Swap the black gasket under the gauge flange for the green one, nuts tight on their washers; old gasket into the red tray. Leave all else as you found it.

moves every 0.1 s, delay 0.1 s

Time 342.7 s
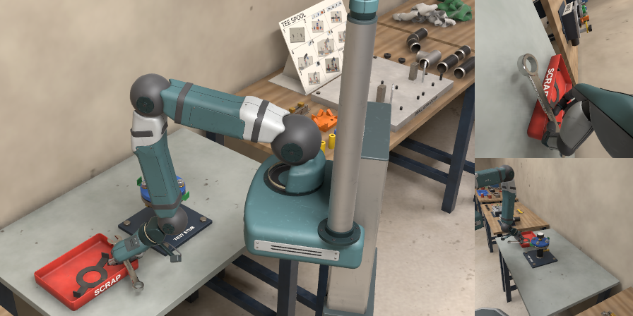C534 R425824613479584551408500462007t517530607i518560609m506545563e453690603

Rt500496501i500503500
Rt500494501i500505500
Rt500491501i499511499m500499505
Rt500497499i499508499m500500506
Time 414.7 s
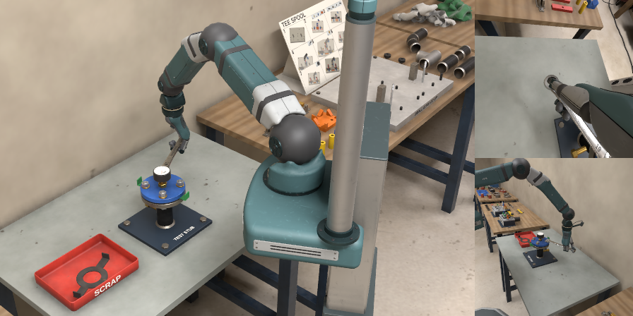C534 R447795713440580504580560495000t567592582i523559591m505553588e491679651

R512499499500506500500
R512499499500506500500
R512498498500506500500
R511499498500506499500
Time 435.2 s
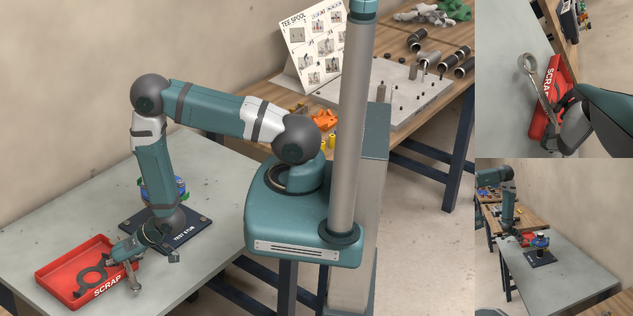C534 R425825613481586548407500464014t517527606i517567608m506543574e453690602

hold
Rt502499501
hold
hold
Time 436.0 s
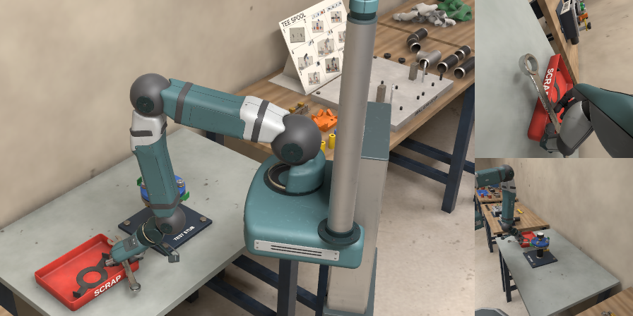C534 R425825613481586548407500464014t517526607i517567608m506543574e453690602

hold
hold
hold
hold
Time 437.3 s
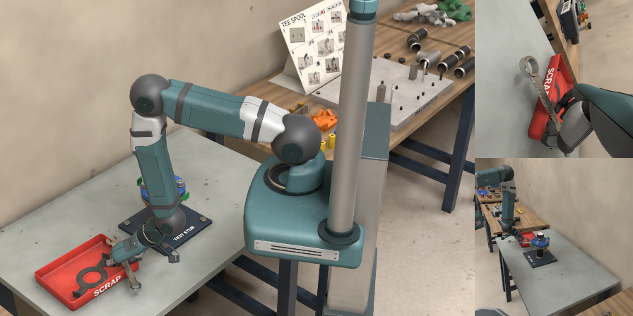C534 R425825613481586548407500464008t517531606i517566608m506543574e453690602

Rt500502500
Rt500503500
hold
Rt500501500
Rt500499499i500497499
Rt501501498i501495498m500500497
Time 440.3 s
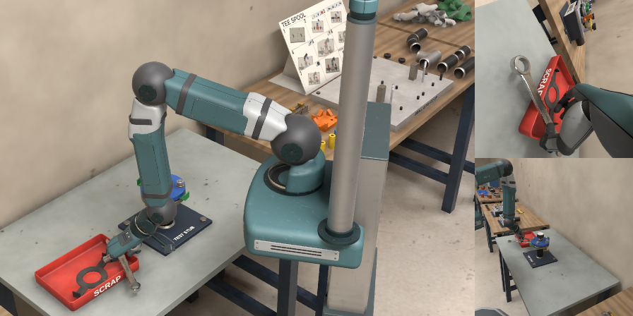C534 R424821613488586549409510460014t518526606i517567607m506543574e455683602

R500510499
R500506500
hold
hold
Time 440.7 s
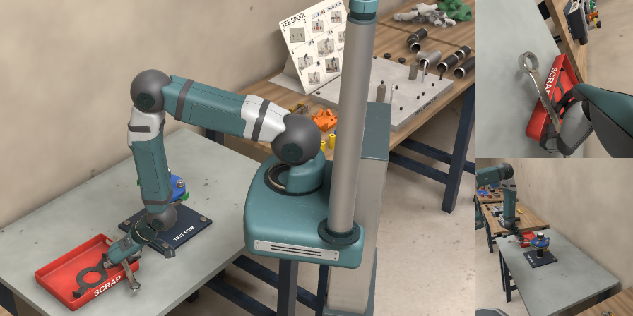C534 R424826613488586549409510460014t518526606i517567607m506543574e454687602

Rt500501500i500499500
R500500499t500505500i500495500
R501500498
Ri500495500
Rt500498500i501495500
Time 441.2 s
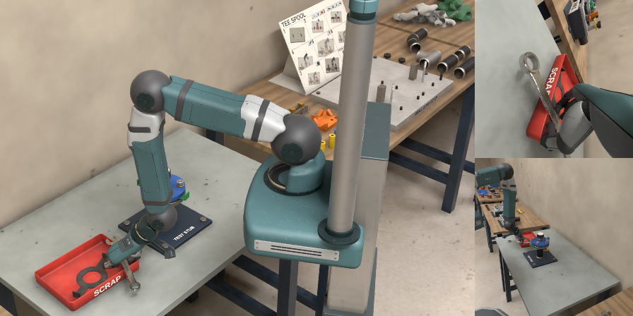C534 R424826613488586549409510460009t517529606i518564608m506543574e453687602

R500497500i500499500
R500495500t500500499i500499499m500500499
R500492500t500504498i500498498m500500497
R500491500i501496498
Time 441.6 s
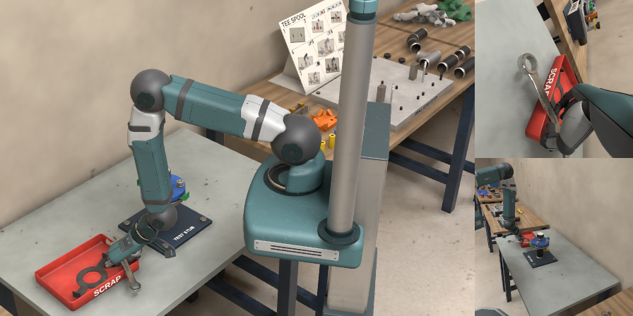C534 R424825613488586549409510460009t517528606i518561608m506543574e454686602

R500490500t500504499m500500497
R500490500i500497500m500500497
Rt500502500i500498500m500500497
Rt500503502i500497502m500500504
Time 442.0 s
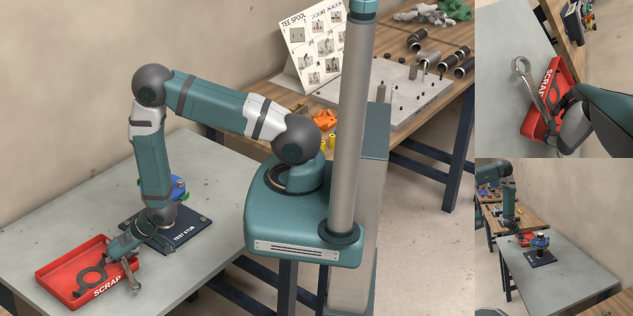C534 R424821613488586549409510460002t517533605i519558606m507543570e455682602

R500500501t500503502i500497502
R500500500t500503501i500497501
Rt500503500i500495500
Rt500493500i499510500
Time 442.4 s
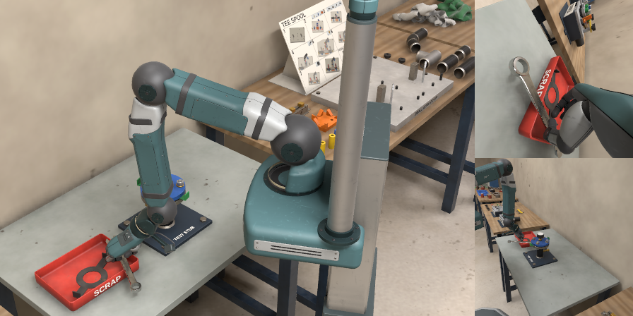C534 R424820613488586549409510460000t518536607i519555608m507543574e455682602

Rt500489501i499514500
hold
Rt500494500i499507500
hold
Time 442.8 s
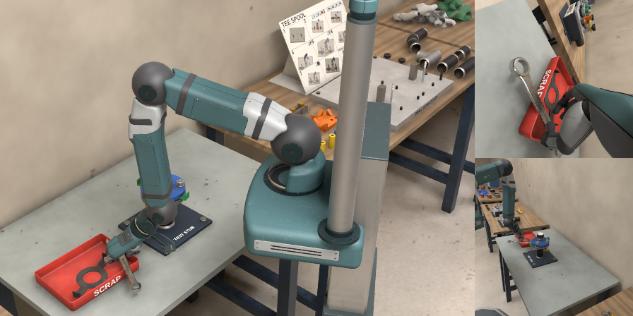C534 R424820613488586549409510460011t517528607i518566608m507543574e455682601

Rt500500499
R500501500
R501505499501499501500
R501510498
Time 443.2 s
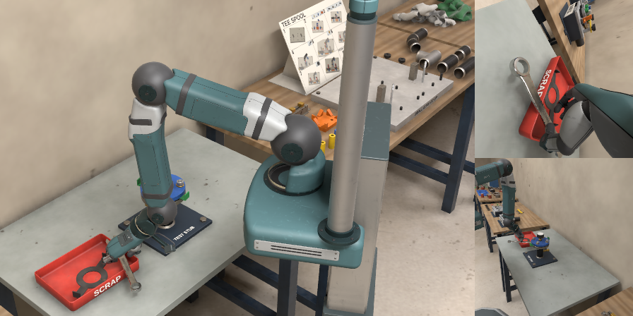C534 R424821613488586549409510460014t518527606i517568608m507543574e455682601

R501511498
R500510499500500501500
R500506500
hold
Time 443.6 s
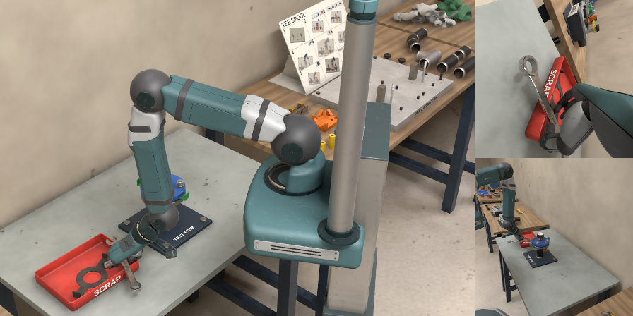C534 R424825612486586550409509459014t518527606i517568608m507543574e454686601

hold
Rt500501500i500498500
Rt500505500i501495500
Ri501495500
Ri501495500
Rt500497500i501495500
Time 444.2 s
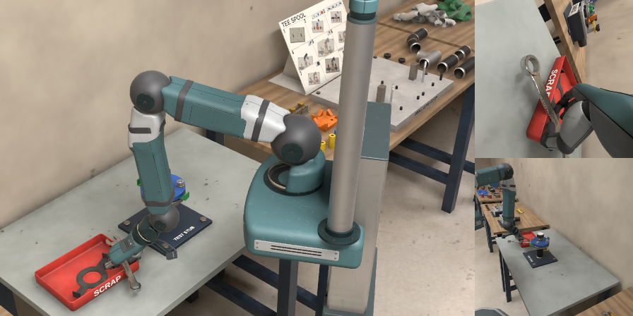C534 R424825612486586550409509459009t518530606i518564608m507543574e453687601

Ri501495500
Rt500499499i500499499
Rt500503499i500498498m500500497
Rt500505499i500498498
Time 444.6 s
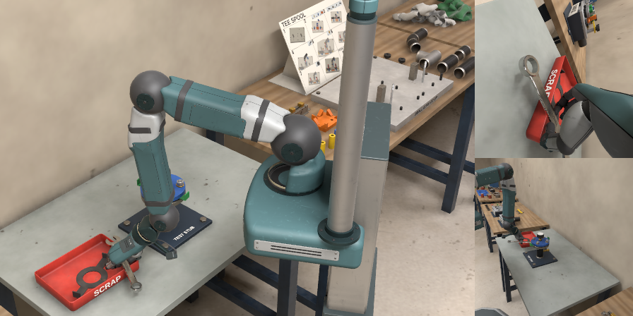C534 R424825612486586550409509459009t517527606i519560608m507543574e453687601

Rt500505499i500496498m500500497
Rm500500497
Ri501495499m500500497
Rm500500497
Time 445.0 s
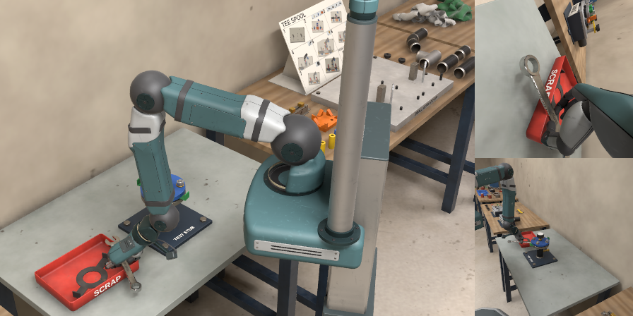C534 R424825612486586550409509459006t517531606i518560607m507543571e453687601

Rm500500497
R500498500
R500495500m500500497
R500493500
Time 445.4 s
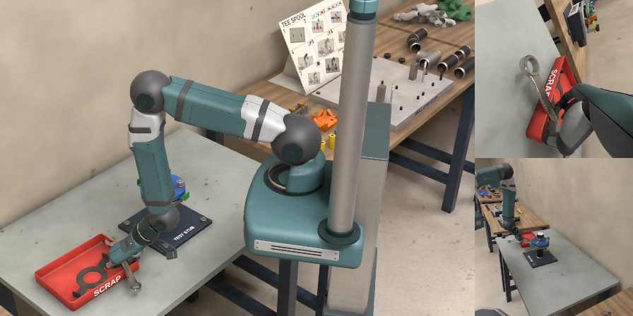C534 R424825612486586550409509459005t518531607i518560608m507544567e453687601

R500491500t500503498i500495497m500500497
R500489500
R500488500t500504499i500496499m500501498
R500489500i500498500
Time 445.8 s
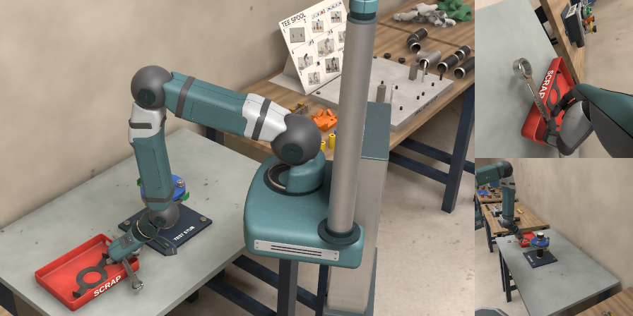C534 R424821612486586550409509459001t518534605i519556606m507544564e454683601

R500490500t500503501i500498502m500500511
Rt500503502i500497502
R500498500t500503501
Rt500503500
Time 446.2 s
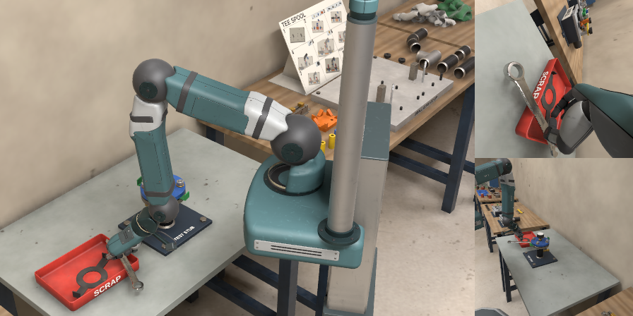C534 R424817612486586550409509459000t518537606i519553608m507543571e456680601

Rt500503501i500500501
Rt500496507i498508509m499500506
Rt500479517i498527518m498508528
Rt499461517i501543516m496534546
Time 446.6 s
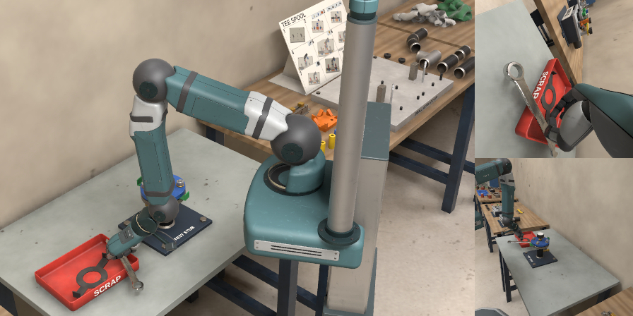C534 R424817612486586550409509459000t518537610i518556614m506543577e456680601

Rt499455509i502540507m497557543
Rt499470502i504526499m499556524
Rt498484498m501528507
Rt499494499i502506499m501514500
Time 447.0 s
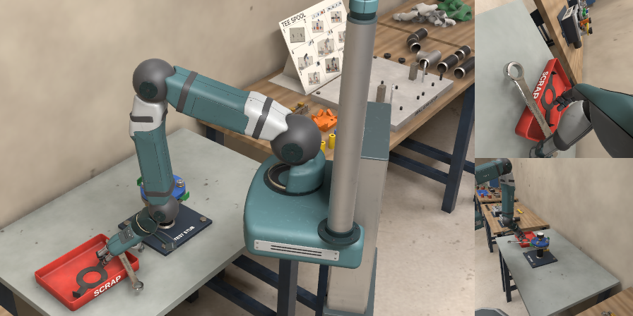C534 R424817612486586550409509459091t517493624i520600626m503598626e456680601

Rt499496499i501504499
Rt499506501i500497500m500496499
R501500500501500501500t500516501i500486501m500489500
R501500500501499503500i500486501m500489500
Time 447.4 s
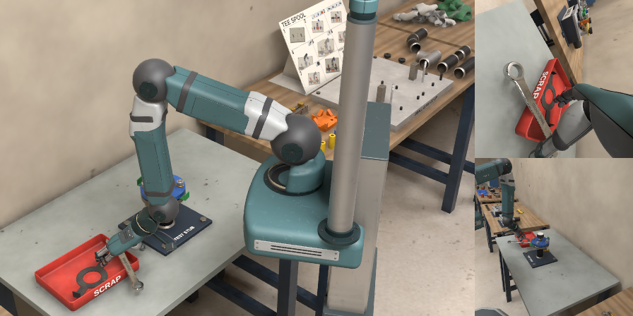C534 R424817612486586550409508459094t515492624i521602625m504601625e456680601

R501500500502499503500t500512500i500488500m500488500
R501500500502499503500t500511500i500489500m500488500
R502499500502499504500t499513500i500489500m500488500
R502500500502499504500t500513500i500489500m500488500
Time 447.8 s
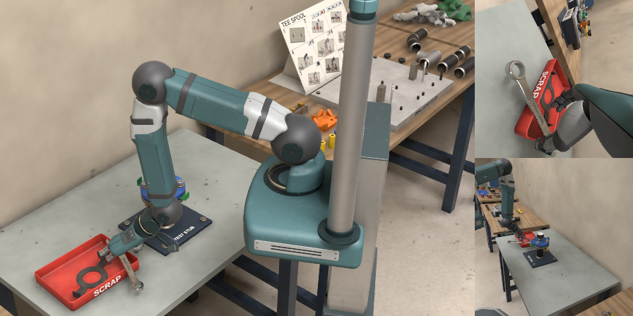C534 R424817612481584551409506458061t515509625i521585626m504586625e455681601

R502500500502499504500t500511500i500488500m500488500
R501500500502499503500t500509500i500488500m500488500
R501499500502499503500t500509500i500492500m500489500
R501500500501499503500t500502499i500497499m500498499
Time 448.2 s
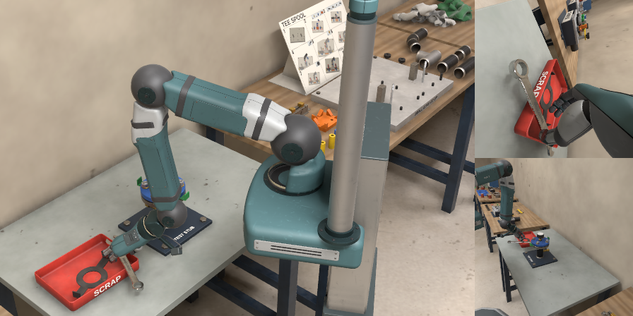C534 R425817612476581553410502457034t515522625i521571626m504572626e454683601

R501500500501500503500t500502500i500497500m500496500
Rt500501499i500497499m500499499
Rt500506499i500494499m500496499
Rt500501500i500499500m500499500
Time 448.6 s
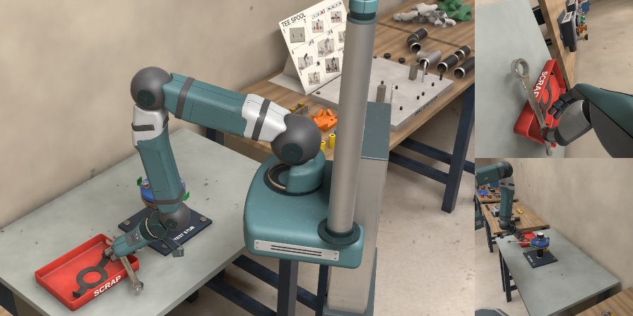C534 R425817612473580554410500456026t515526624i521567625m504567625e454685601

Rt500503500i500498500m500499500
Rt500499501i500502501m500501501
Rt500504500i500498500m500499500
Rt500499500i500501500
Rt500499500
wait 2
Rm500501500
hold
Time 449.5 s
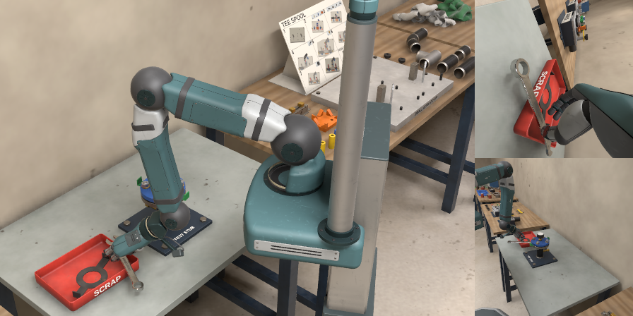C534 R425817612473580554410500456024t515527624i521566625m504567625e454685601

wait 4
R500507501
R500514501
R500515501
R500512500
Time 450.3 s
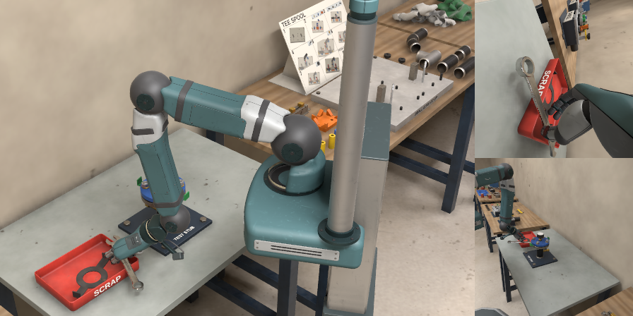C534 R425820612474580554410500456024t515527624i521566625m504567625e453688602

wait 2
R500500500
hold
Rt500505500i500496500m500496500
R500501500
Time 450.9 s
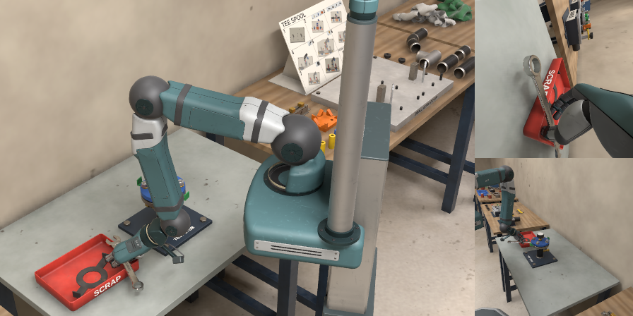C534 R425823612474580554410500456024t515527624i521566625m504567625e453691602

Rm500495500
R500501500t500499500i500496500m500495500
Ri500496500m500501500
Ri500496500m500501500
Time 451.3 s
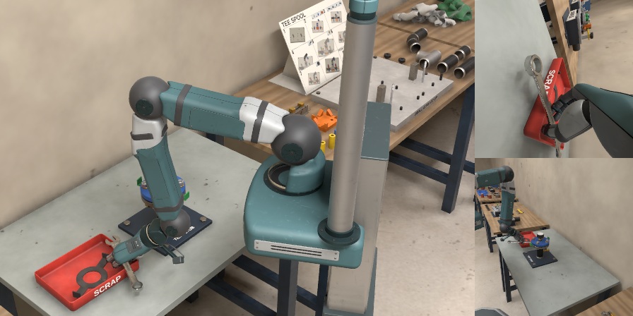C534 R425823612474580554410500456016t515531624i521562625m504563625e453691602

Ri500496500
Ri500496500
Ri500496500
Rt500501500i501500500
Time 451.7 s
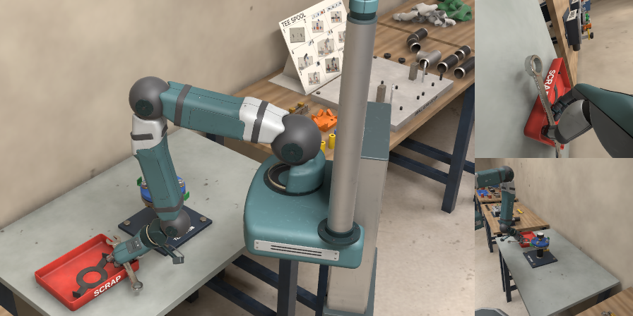C534 R425823612474580554410500456016t515529624i521557625m504563625e452691602

Rt501506499i500498499m500498500
Rt501507498i500497498m500498499
hold
R500500500t500505499i500496499m500498499
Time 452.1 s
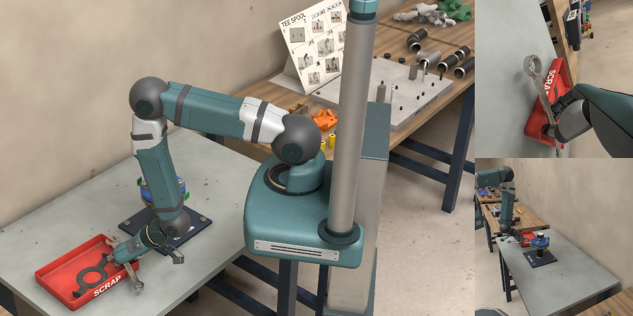C534 R425823612474580554410500456012t516531624i521556625m504562625e452691602

Rt500506499
Rt500508498i499495498m500497499
R500499500i499495498
R500497500t500508498i499495498
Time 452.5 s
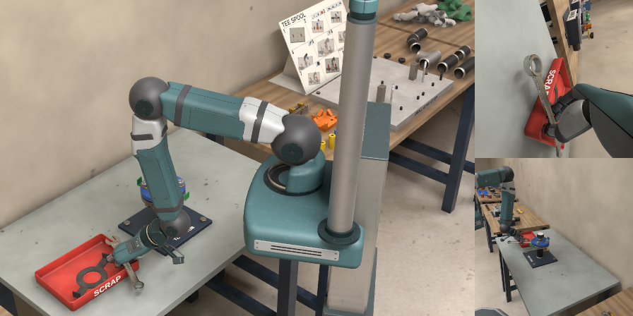C534 R425823612474580554410500456011t516532624i521555624m504562625e452691602

R500495500t500508498
R500494500m500497499
R501493500t500508498
R501492500t499508498
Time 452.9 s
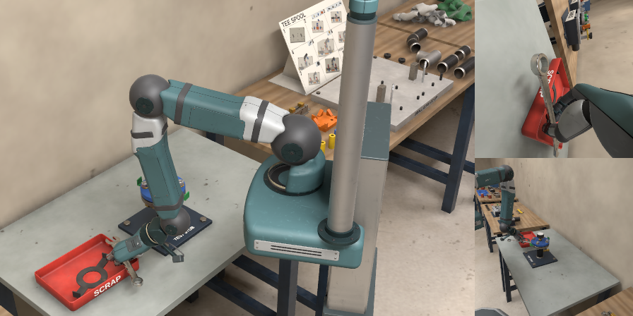C534 R425821612474580554410500456010t516533624i521554624m504562625e453690602

R500490500t499509498i500496499m501496499
R500489500t499510497i500495499m501495499
R500489500
R500491500t500508498i500496499m500494498
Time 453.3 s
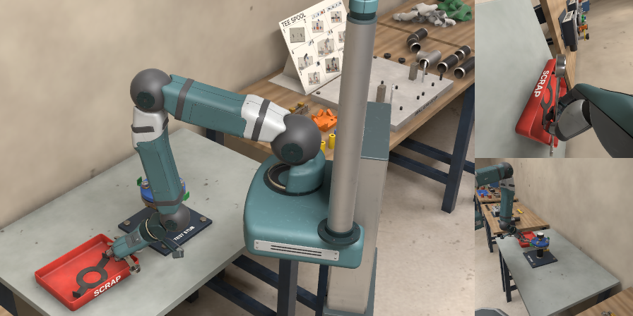C534 R425818612474580554410500456001t515539623i521551624m504559624e454686601

R500494500t501506498i500495498m500498499
R500497500
Rt501506498m500498500
hold
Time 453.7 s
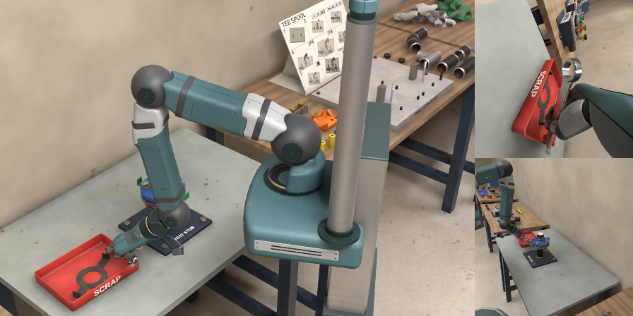C534 R425816612474580554410500456000t515541622i521550624m504557624e454684601

hold
R501502500t501506498i499495498
R501505500
R500508500
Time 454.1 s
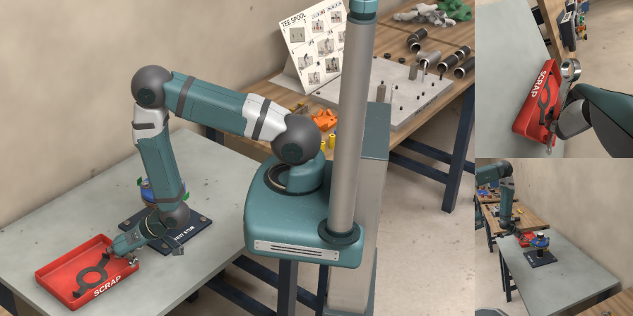C534 R425816612474580554410500456000t515541622i521550624m504557624e454684601

R500509500
R500509500t501507498
R500509500
R500508500m500498499
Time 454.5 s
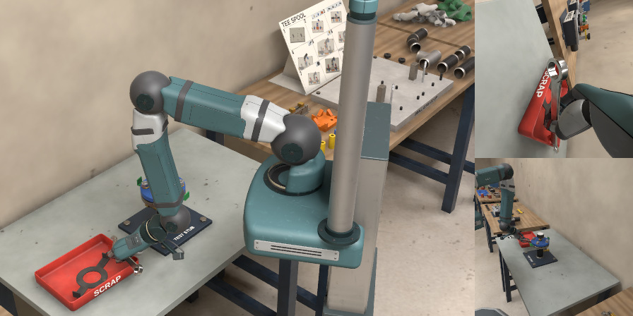C534 R425820612474580554410500456000t515540622i521550624m504557624e453688602

R500507500i499494498
R500506500
R500505500
Ri500494498
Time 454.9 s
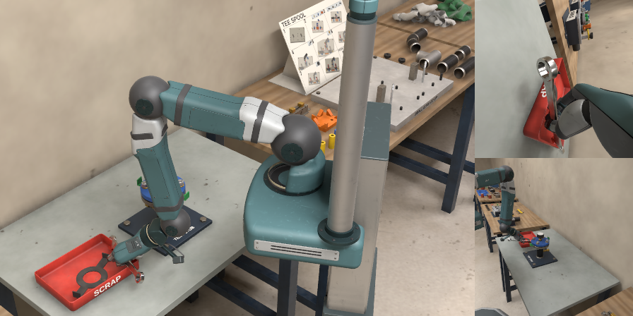C534 R425823612473580554410500456000t515541622i520550624m504556624e453691602

hold
hold
Rt501504499i500497499m500499500
Rt500501500i499500500m500500501
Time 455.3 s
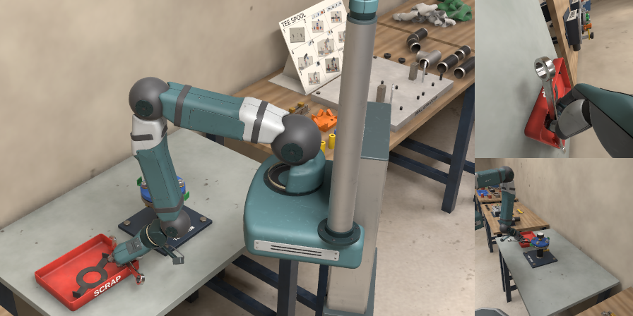C534 R425823612473580554410500456000t515541623i521550624m504556624e452692602

Rt500498500i500502500m500502500
Rt500496500i500504500m500504500
R500500500t500490500i500515501m500510500
Rt500488501i500516500m500508501
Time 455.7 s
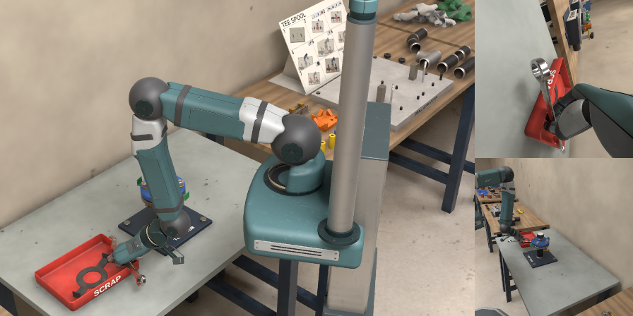C534 R425823612474580554410500456004t515537623i521553625m504559624e452692602

Rt500488501i500513500
Rt500493501i500504500
hold
hold
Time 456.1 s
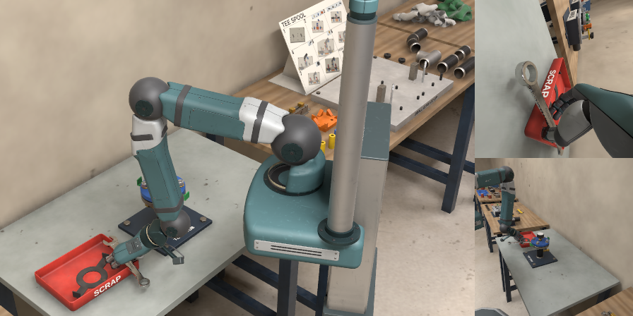C534 R425823612474580554410500456027t515525624i521567625m504566625e452692602

Rt500502500
Rt500503500
hold
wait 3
R501494500
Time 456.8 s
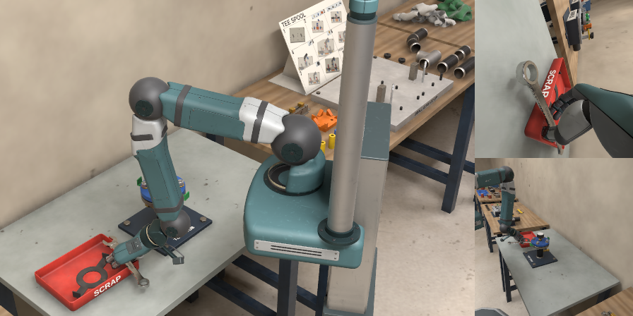C534 R425823612474580554410500456024t515527624i521566625m504566625e452692602

R502488500
R506481497496503499500
R512477492491506499500
R521476483483512498500
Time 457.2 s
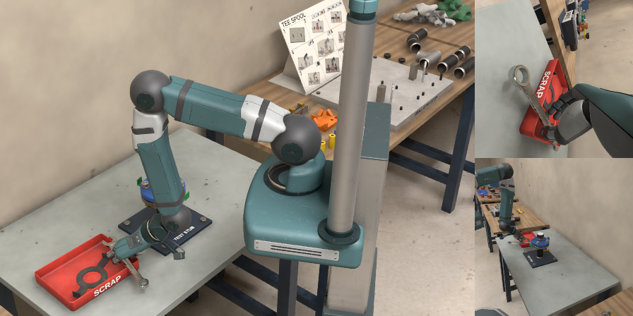C534 R426818611476582552409499459024t515527624i521566625m504566625e453687601

R528479476478516497500
R526485477480516497500
R518491484485512497500
R509496492492506498500
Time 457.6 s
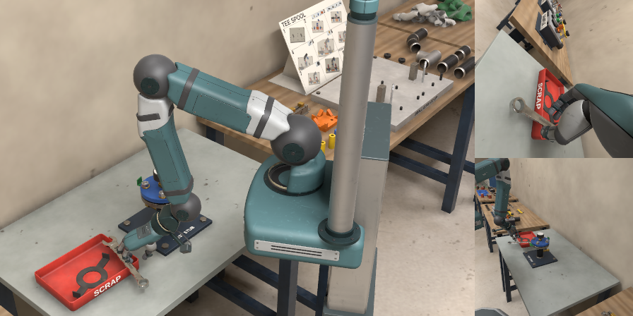C534 R437811602487594532403493479024t515527624i521566625m504566625e456676598

R503498497
hold
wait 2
Rt500496501i500506502m500497498
Rt499484502i498519502m501484486
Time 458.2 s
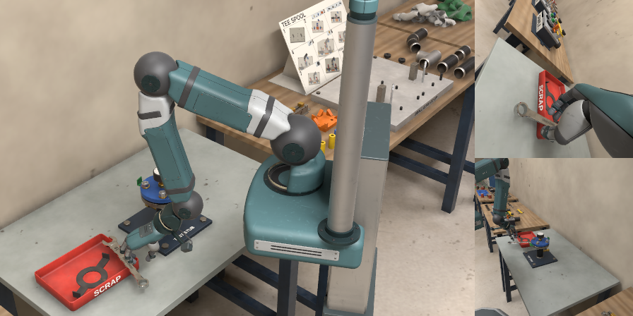C534 R438810601489595529402494482024t515527624i521566625m504566625e457674597

Rt500471501i496529501m501477467
Rt500467498i495531497m501483460
Rt501474497i496522496m501493465
Rm501499483
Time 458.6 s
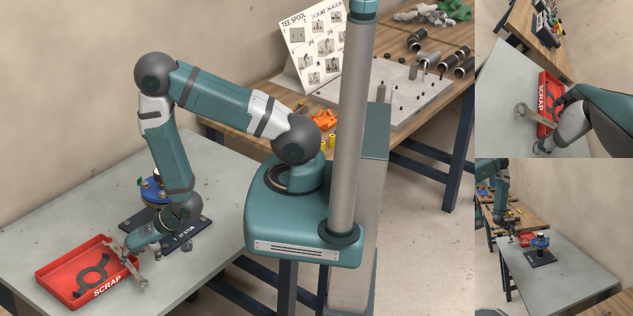C534 R438810601489595529402494482058t515498625i517598626m505544589e457674597

Rm501498493
Rm500500496
Rt500502501i500498501
R504501497497503500500t500509501i500491501
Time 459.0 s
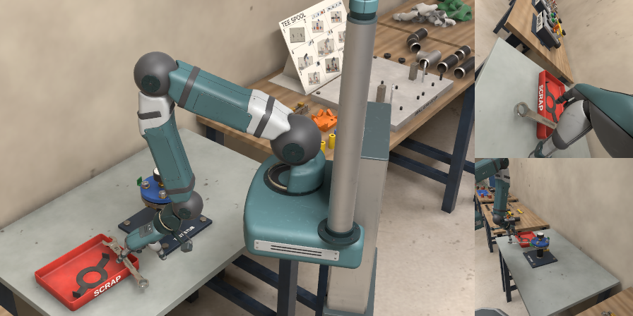C534 R438810601489595529402494482071t516488623i515605624m506543576e457674597

R510504492493506499500
R519507485487511497500t500512501
R526510479482516495500i500495500
R527510478482517495500t500499500i500496501m500500499
